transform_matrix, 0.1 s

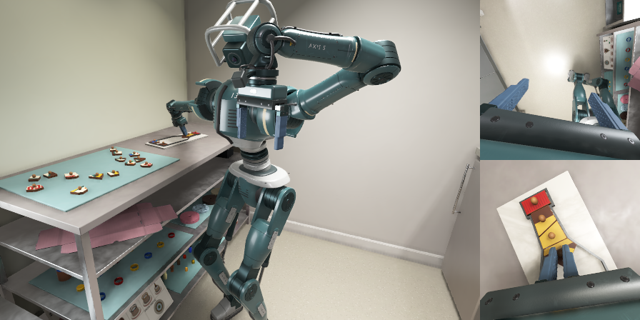R -151 -795 899, -41 -1 -91, -4 100 1, 11. L 318 375 1180, 0 0 -100, 0 -100 0, 110. Base. Camera 755 809 1335, -62 -71 -32, -76 65 3
right matrix: -0.913 -0.044 -0.405 -0.151 -0.044 0.999 -0.011 -0.795 0.405 0.007 -0.914 0.899; gripper: 0.011
left matrix: 1.000 0.002 0.001 0.318 0.002 -1.000 0.000 0.375 0.001 0.000 -1.000 1.180; gripper: 0.110
base: 0.000 0.000 0.000

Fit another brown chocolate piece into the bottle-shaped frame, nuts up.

right matrix: -0.913 -0.045 -0.405 -0.151 -0.044 0.999 -0.012 -0.795 0.405 0.007 -0.914 0.898; gripper: 0.022
